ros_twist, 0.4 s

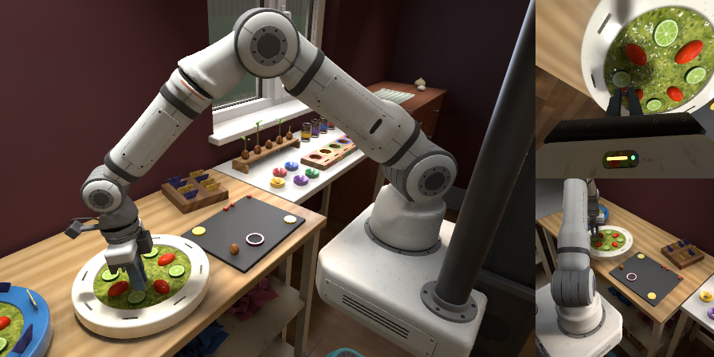R 437 436 883, -8 -9 -99, 74 -67 0, 12. Base. Camera -101 689 1406, 56 -69 -45, -77 -64 3

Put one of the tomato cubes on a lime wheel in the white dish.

twist: {linear: {x: 0.005, y: 0.020, z: -0.009}, angular: {x: 0.01, y: 0.00, z: -0.05}}
gripper: {position: 0.011}
cmd_vel: {linear: {x: 0.000, y: 0.000}, angular: {z: 0.000}}
